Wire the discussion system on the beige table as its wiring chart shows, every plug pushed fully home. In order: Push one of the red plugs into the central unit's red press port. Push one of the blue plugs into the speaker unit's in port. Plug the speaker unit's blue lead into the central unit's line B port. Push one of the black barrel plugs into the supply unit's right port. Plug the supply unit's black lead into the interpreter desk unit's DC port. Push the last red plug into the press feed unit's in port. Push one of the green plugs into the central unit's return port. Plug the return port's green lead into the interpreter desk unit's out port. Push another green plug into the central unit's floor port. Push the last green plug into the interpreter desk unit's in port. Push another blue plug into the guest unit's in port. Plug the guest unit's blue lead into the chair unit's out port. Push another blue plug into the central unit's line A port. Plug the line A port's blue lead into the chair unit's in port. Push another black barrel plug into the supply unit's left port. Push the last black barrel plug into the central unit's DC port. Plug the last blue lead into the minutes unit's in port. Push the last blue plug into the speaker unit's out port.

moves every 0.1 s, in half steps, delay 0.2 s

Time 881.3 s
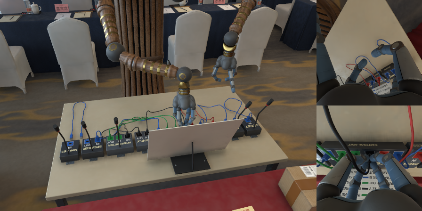C536 R536718507503596473583483447006t500487678i514501678m501513677r487500678e439639570 L604697589500600500598500520024t500522663i646500657m500478663r354500657e641572670

R496516502t500526481i462499470m499463470r539500468
R497522500
R497524500
R497520500
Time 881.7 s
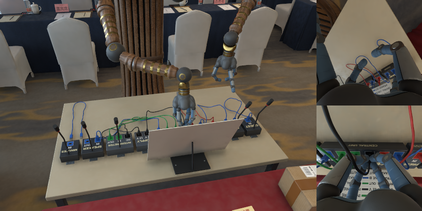C536 R536719507503596473583483447005t500488677i513501677m501513677r488500678e439639571 L604697589500600500598500520024t500522663i646500657m500478663r354500657e641572670

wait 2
R496510502
R496504502t500520487i470499479m500471480r531500478
R497502500t500507496i489500494m500489494r511500494
Rt500499500i501500500m500501500r499500500
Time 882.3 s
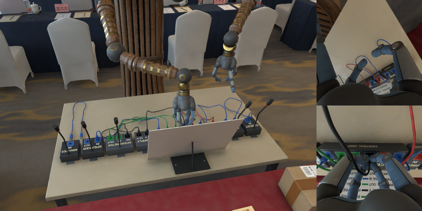C536 R536720507503596474583483447005t500488677i513502677m501513677r488500678e440640571 L604697589500600500598500520024t500522663i646500657m500478663r354500657e641572670

R496504502
Rt500499499i501500499m500501499r499500499
Rt500498499i502500499m500501499r499500499
Rt500494500i505500500m500505500r494500500
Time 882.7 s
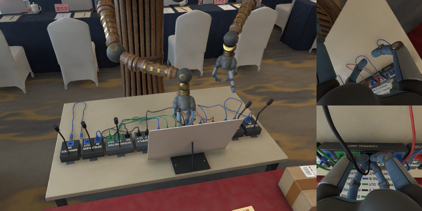C536 R536720507503596474583483447010t500486678i515502678m501515678r485500679e440640571 L604697589500600500598500520024t500522663i646500657m500478663r354500657e641572670

Rt500493501i507499501m499507501r492500500
Rr494500501
Rt500498501i503499501m500503501
R499494502t500496501i504499501m500504501r496500501
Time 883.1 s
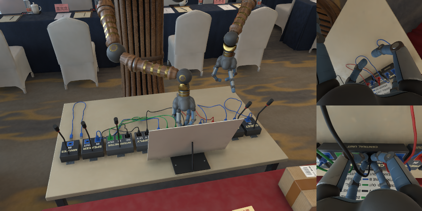C536 R536721507503596474583483447019t500480678i519502677m500519677r481500678e439640571 L604697589500600500598500520024t500522663i646500657m500478663r354500657e641572670

R499482502t500493501i507499501m500506501r493500500
R499470502500498500500
R496470502500488500500m500504500e494484488
R496476502500478500500
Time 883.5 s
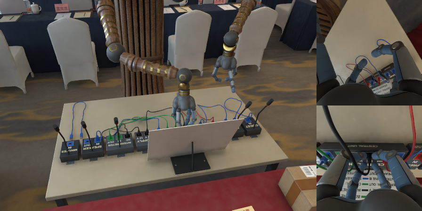C536 R536718507503596473583483447033t500473679i526500679m500526679r474500679e439639570 L604697589500600500598500520024t500522663i646500657m500478663r354500657e641572670

R496482502501472498500
R496488502503468500500
R495486503500468500500
R494478508498470499500
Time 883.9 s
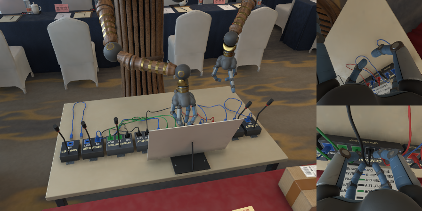C536 R536714507507596474590483460037t500471679i529500679m500529679r471500679e435638568 L604697589500600500598500520024t500522663i646500657m500478663r354500657e641572670

R486468517500478500500
R481456524500488500500 L490498500
R480442532e470486489 L455498490
R472436542501498498500e460488489 L416498480500498500500
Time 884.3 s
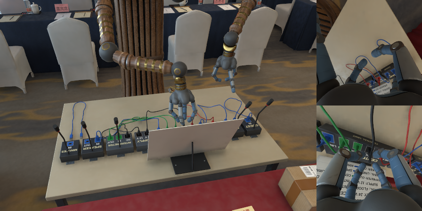C536 R534708510513596476597483481038t500471679i529500679m500529679r471500679e427637566 L604697589500600500598500520024t500522663i646500657m500478663r354500657e641572670

R455444557502488491500e427510499 L400498475
R439458571504478482500e395532514 L399498473500498500500
R427466573505472478500e382540527 L399498473498498499500
R424468565502472478500e382540537 L397498475500498500500
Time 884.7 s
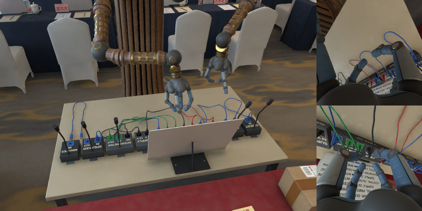C536 R527696520519595477597478489038t500471679i529500679m500529679r471500679e409639567 L587697584499600500598500521024t500522663i646500657m500478663r354500657e638575656

R416476551502476481500e387536543 L399500476500496500500
R410484536502478484500e391532551 L402500476
R400490523501480483500e389530560 L400500475500498500500
R392492514500482484500 L400500475500498500500
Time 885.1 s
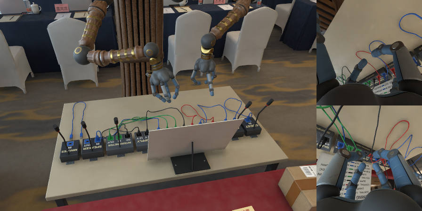C536 R512690532536592482593464506038t500471679i529500679m500529679r471500679e389646574 L567697579500600500597500523024t500522663i646500657m500478663r354500657e633578643

R390494510500482484500 L400498475500498500500
R392494511500480484500 L400498475500498500500e445522418
R390494510498482483500 L400500475499498502500
R390494510498482483500e417508585 L400500475499498502500e437522425
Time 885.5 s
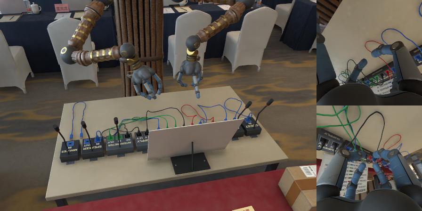C536 R488688536551585487585452522038t500471679i529500679m500529679r471500679e359653594 L542697572500600500597500525024t500522663i646500657m500478663r354500657e621585621

R392494511497482485500 L400498475499498502500e435518428
R391496509497484485500e437504583 L403498474500498500500e428520430
R391496509496484482500 L402500476500496500500e428522436
R393492510495482483500 L403498474e423520439
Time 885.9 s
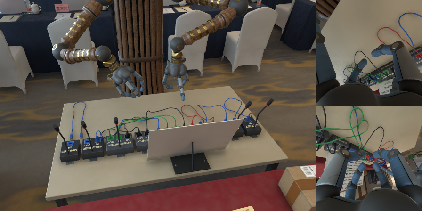C536 R464686539562578492575443534038t500471679i529500679m500529679r471500679e342656614 L520698566500600500596500527024t500522663i646500657m500478663r354500657e606589605

R393496513495484483500 L402502476499498502500e424522445
R393494510495484483500 L403498474e418520448
R393496510494484482500 L403500477499498502500e418518453
R394494511494484482500 L405500476499496502500e412518456
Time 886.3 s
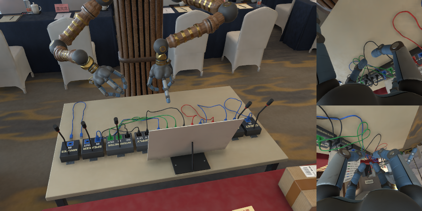C536 R441685541573568497562436546038t500471679i529500679m500529679r471500679e334657632 L498698560500600501596500530024t500522663i646500657m500478663r354500657e588593592

R394494511494486482500 L405500476e411518461
R394494511494486482500 L405498476497498500500e410516465
R394494511494486482500 L405498476497498500500e410514469
R394494511494486482500 L412498476499498502500e415514476
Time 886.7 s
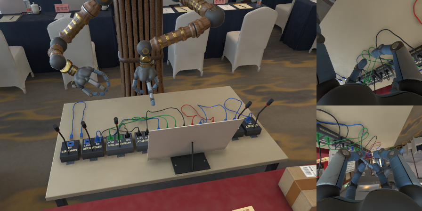C536 R417683544582557502547431556038t500471679i529500679m500529679r471500679e331658643 L476698554500600501595500532024t500522663i646500657m500478663r354500657e568596583

R396494509492486481500 L446498488499498502500e443508485
R403494510491488483500 L486500499
R443494508495492491500
R483496505
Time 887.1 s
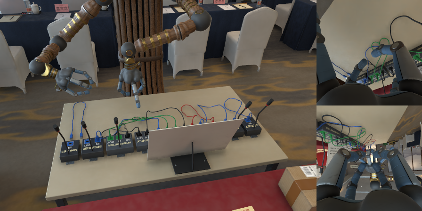C536 R397682546588546507532430563038t500471679i529500679m500529679r471500679e329657645 L460698550501600501594499533024t500522663i646500657m500478663r354500657e556597580

L503498502
hold
hold
hold
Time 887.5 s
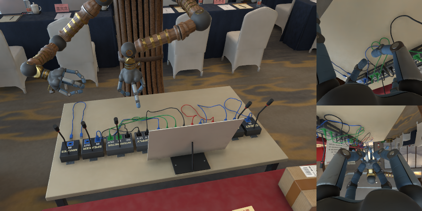C536 R389681546590543509527430566038t500471679i529500679m500529679r471500679e329657645 L461698550500600500594500533024t500522663i646500657m500478663r354500657e556597580

R503498502
R505498504 L505498504
R505498504
L503498502
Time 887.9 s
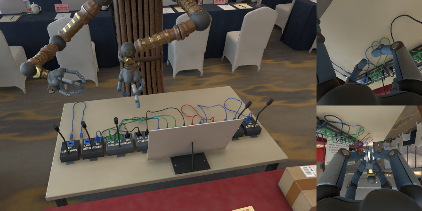C536 R389681546590543509527430566038t500471679i529500679m500529679r471500679e329657645 L461698550500600500594500533024t500522663i646500657m500478663r354500657e557597580

hold
hold
B500498500
B500493500
B500485500
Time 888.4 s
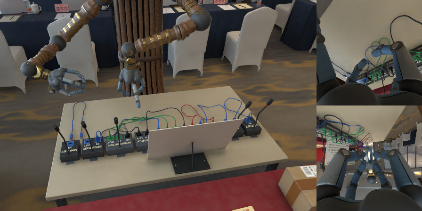C536 R390682546590543509527430566038t500471679i529500679m500529679r471500679e329657645 L461698550500600500594500533024t500522663i646500657m500478663r354500657e557597580

B500477500
B499469499
B499462499
B499457500
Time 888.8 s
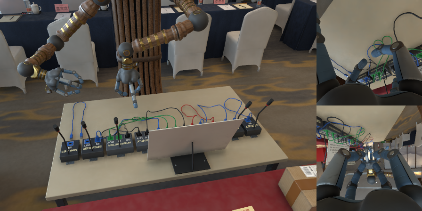C536 R382681545590543509527430566038t500471679i529500679m500529679r471500679e319657643 L454698549500600500594500533024t500522663i646500657m500478663r354500657e547597578

B500453500
B500450500
B499448500
B499447499
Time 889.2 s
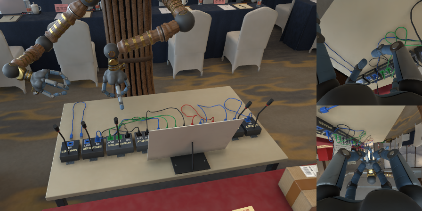C536 R362681542590543508527430566038t500471679i529500679m500529679r471500679e299657640 L433698545500600500594500533024t500522663i646500657m500478663r354500657e526597574

B499447499
B499448499
B499451500
B500455500
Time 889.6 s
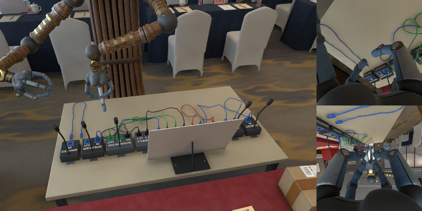C536 R339682537590543508527430566038t500471679i529500679m500529679r471500679e276657636 L410698541500600500594500533024t500522663i646500657m500478663r354500657e503597570

B500459500
B499465499
B499472499
B500480500
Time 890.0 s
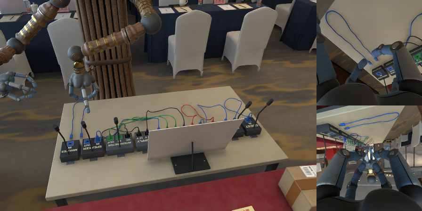C536 R320682534590543508527430566038t500471679i529500679m500529679r471500679e258657633 L391698537500600500594500533024t500522663i646500657m500478663r354500657e485597567

B500487500
hold
hold
hold
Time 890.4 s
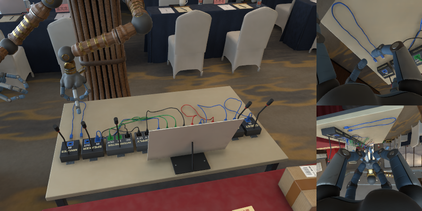C536 R311682533590543508527430566038t500471679i529500679m500529679r471500679e251657632 L383698536500600500595500533024t500522663i646500657m500478663r354500657e479597565

hold
hold
L501524476
L504552452
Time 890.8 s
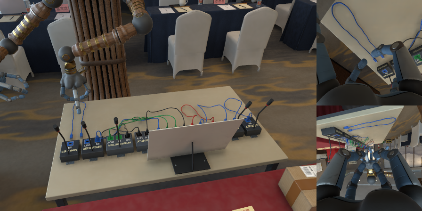C536 R312681533590543508528430566038t500471679i529500679m500529679r471500679e252657632 L383698536500600500595500533024t500522663i646500657m500478663r354500657e479597565

L506566454e472542500
L506570464e469542501
L503576480e473546505
L505576494e478546505
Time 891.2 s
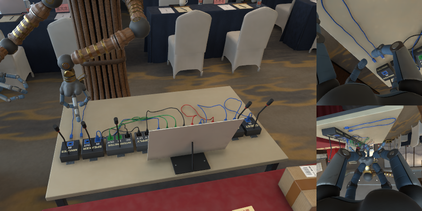C536 R312682533590543508528430566038t500471679i529500679m500529679r471500679e252657632 L384710527500600501595500533024t500522663i646500657m500478663r354500657e474606566

L503546500
L502514501
hold
hold
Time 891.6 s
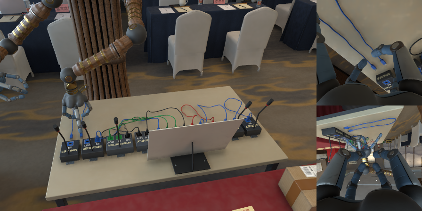C536 R312682533590543508527430566038t500471679i529500679m500529679r471500679e251657632 L384722525500600501595500533024t500522663i646500657m500478663r354500657e471612566

R503498502
hold
L503498502
hold
hold
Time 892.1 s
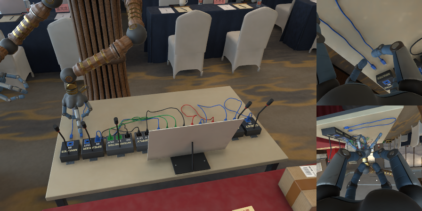C536 R312681533590543508527430566038t500471679i529500679m500529679r471500679e252657632 L384722525500600500595500533024t500522663i646500657m500478663r354500657e471612567

L502498501
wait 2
L503526502m500501500
L504552501t500496498i498500502m500505497r503500502
L506556502500498500500t500498500i501500500m500502500r500499500
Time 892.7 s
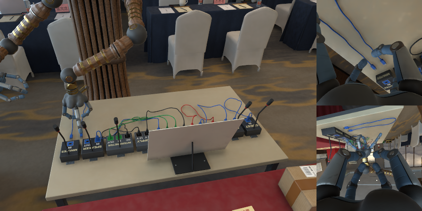C536 R312681533590543508527430566038t500471679i529500679m500529679r471500679e252657632 L384723525500600500595500533024t500522663i646500657m500478663r354500657e471613567

L504546501t500498499i499500501m500504498r500500501e482526506
L503538502t500494497i493500505m500509495r504500504
L503528502t500499500i500501500m500501500r500501500
L503516502t500497499i498500502m500503499r502500501
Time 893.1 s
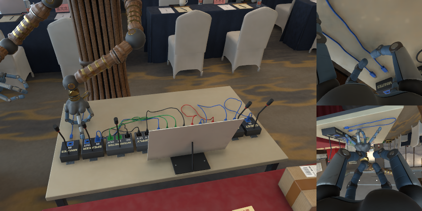C536 R312681533590543508527430566038t500471679i529500679m500529679r471500679e252657632 L385734525500600501594500533018t500519662i646500658m500481662r354500658e469619568

Lt500503503i504500496m500495504r495500496
Lr497500497
Lt500500502m500500502r495500495
Lt500497502i502500499m500503502r496500496
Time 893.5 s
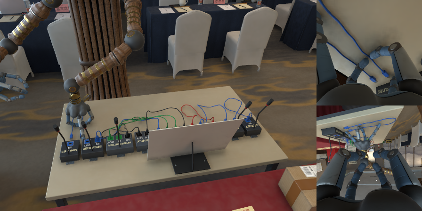C536 R312681533590543508527430566038t500471679i529500679m500529679r471500679e252657632 L385738525500600500594500533013t500516661i643500659m500484661r358500661e468621569

hold
Lt500496501m500504501
Lt500496500m500504500
L500502503t500496500m500504500
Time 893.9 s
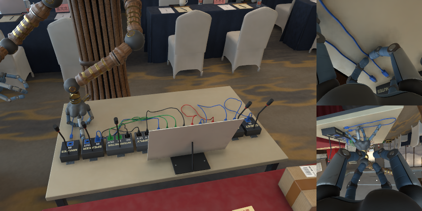C536 R312681533590543508527430566038t500471679i529500679m500529679r471500679e252657632 L385738525500600500594500533007t500513662i647500657m500486662r359500662e468621569

Lt500496501m500504501
Lt500496501m500504501
Lt500496501m500504501
Lt500498498m500504497
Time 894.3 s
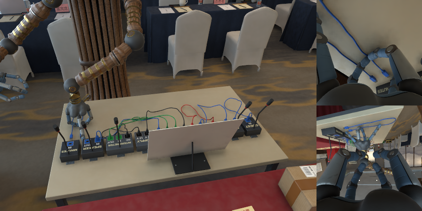C536 R312681533590543508527430566038t500471679i529500679m500529679r471500679e252657632 L385738525500600500594500533000t500508663i646500658m500491663r359500662e468621569

Lt500493494i497500503m500512491r498500499
Lt500488489i493500506m500519484r502500502
L502500504t500486489i492500506m500521483r506500505
L504486508i492500506r508500506
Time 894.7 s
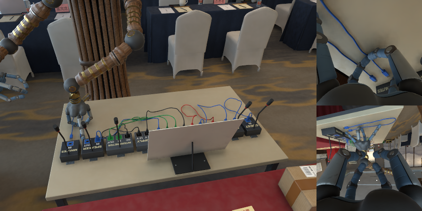C536 R312682533590543508527430566038t500471679i529500679m500529679r471500679e252657632 L385737525500600500594500533000t500508663i645500658m500491663r358500662e468621569

L506468515500498500500i492500506r509500506
L510454523500488500500i492500505r506500505e524474496
L517450534500476500500i492500505r508500505e529472495
L524452544500470500500i492500505r508500505e544476502
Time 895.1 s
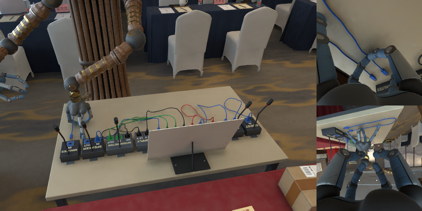C536 R312682533590543508527430566038t500471679i529500679m500529679r471500679e252657632 L386733527500600500594500535000t500508664i634500667m500492664r368500669e472617568

L532458550500468500500i492500505e551482507
L539466551503466500500i491500505r505500503e551486510
L542476553503466500500r504500502
L546482554502466501500i495500502
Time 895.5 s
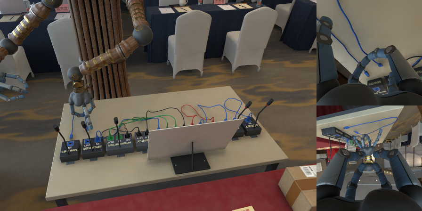C536 R312681533590543508527430566038t500471679i529500679m500529679r471500679e252657632 L391723536500600499583501556000t500508664i624500673m500492664r376500673e484612569

L549484554502466501500i496500502
L549486554501464498500i497500501r502500501e552498521
L549486554501464498500i498500501r502500501e549496521
L557488550501466498500e557498527
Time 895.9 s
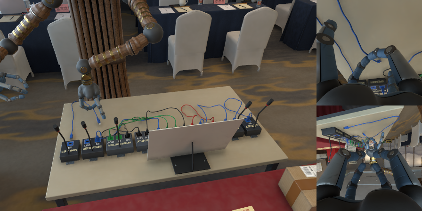C536 R312681533590543508527430566038t500471679i529500679m500529679r471500679e252657632 L400720546499600499567501574000t500508664i618500676m500492664r379500675e495612573

L565490546503466500500e564502535
L576494539502468501500r501500500e569500542
L584498536500470500500
L591500533501470498500r502500500
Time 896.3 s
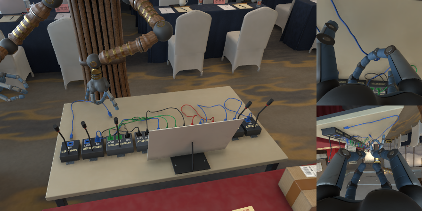C536 R312681533590543508527430566038t500471679i529500679m500529679r471500679e252657632 L415717558500600499542501591000t500508664i616500677m501492664r381500676e513611583

L593500530503470500500r503500501e574500561
L595502529500470500500e574490564
L596502530500470500500
L596502530501470498500
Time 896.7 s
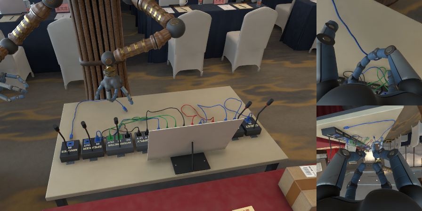C536 R312681533590543508527430566038t500471679i529500679m500529679r471500679e252657632 L435717565500600499519501598000t500508664i616500677m501492664r384500677e531611597

L593504530501472498500
L573508524500474500500e543498559
L548516517500478500500e526500538
L518524509501488498500e504516514
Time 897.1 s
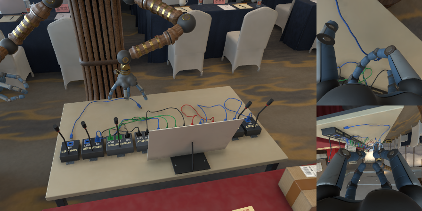C536 R312681533590543508527430566038t500471679i529500679m500529679r471500679e252657631 L455718571500600499497501600000t500508664i616500677m501492664r385500677e545610613

L495532503e489526494
L479536501e479530481
L473538499e475532477
L470538499
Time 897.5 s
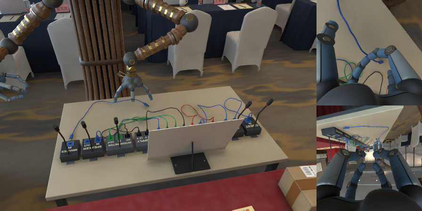C536 R312682533590543508527430566038t500471679i529500679m500529679r471500679e251657631 L458724572500600500489500599000t500508664i616500677m501492664r385500677e544615614

L470536499r499500500
L483522499t500492491i508500496m499514487r492500496
Lt500501496i517500491m499502495r483500491
Lt500508499i522500486m499493499r480500488
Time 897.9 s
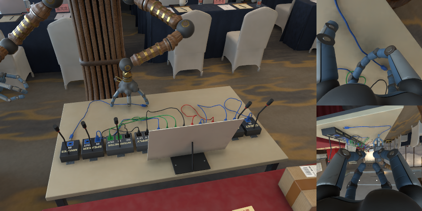C536 R312681533590543508527430566038t500471679i529500679m500529679r471500679e251657631 L451733572500600500489500599000t500508664i616500677m501492664r383500677e539621610

Lt500508500i520500486m499491500r481500487
Li515500488r485500489
Lm500496501
Li504500497
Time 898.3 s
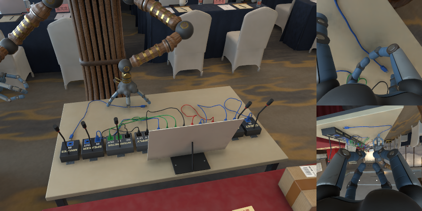C536 R312681533590543508527430566038t500471679i529500679m500529679r471500679e251657631 L451733572500600500489500599007t500514662i637500664m500487662r363500665e539621610

L499494502t500503500m500497500
L484468498500502500500t500505500m500495500
L467444494500508500500e486474469
L450446489500520500500e471468449
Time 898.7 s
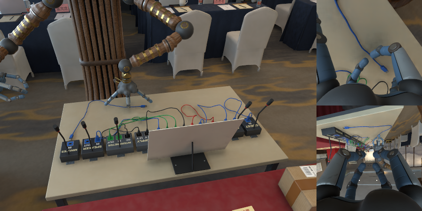C536 R312681533590543508527430566038t500471679i529500679m500529679r471500679e251657631 L451732571500600500489500599015t500517663i647500657m500483663r355500658e539621610

L436464485500532500500
L427476483500536500500
L424482481500536500500
L421484481500536500500e430490434
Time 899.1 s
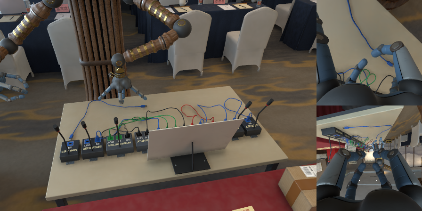C536 R312681533590543508527430566038t500471679i529500679m500529679r471500679e252657631 L440722569500600500504500600023t500522663i646500657m500479663r355500658e533616601

L420484482500536500500e430486437
L421484481499536502500e429488444
L419486480500536503500e427492450
L422490469499536502500e425492453
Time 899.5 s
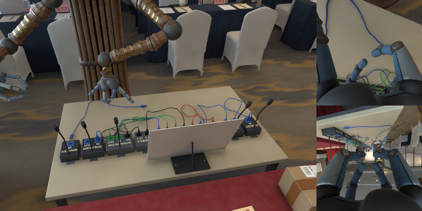C536 R312682533590543508527430566038t500471679i529500679m500529679r471500679e252657631 L420718564501600500535500594023t500522663i646500658m500479663r355500658e514613584

L427496460499536502500e422494456
L430500447500536500500
L431506435499536502500
L432510428499536502500
